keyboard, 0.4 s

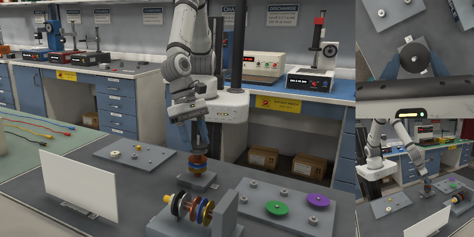R 55 341 775, 27 91 -32, -77 1 -63, 56. Base. Camera 466, 0 32 95, 100 0 0

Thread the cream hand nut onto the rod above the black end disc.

> a1 r2 w1 z15
